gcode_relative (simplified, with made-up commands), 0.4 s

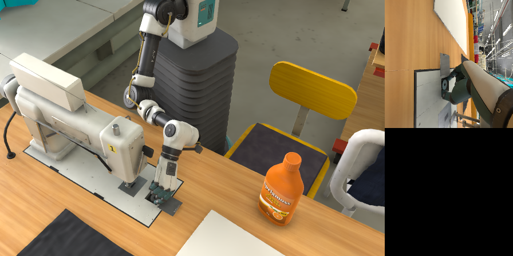R 453 -565 9, -25 -52 -82, 89 -46 2, 19, tips 15 23 124, 15 70 125, 6 45 65, -10 42 58, -22 42 52. Camera 992 -910 1029, -49 46 -74, 67 74 2

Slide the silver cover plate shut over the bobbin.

G91 G1 X29.1 Y18.3 Z20.0 A0.4 B0.9 C-0.9 S19.7
M100 (thumb) 0.0 0.1 0.3
M100 (middle) 0.0 -0.7 5.7
M100 (ring) 0.1 -1.6 4.7
M100 (little) -0.3 -1.5 3.7
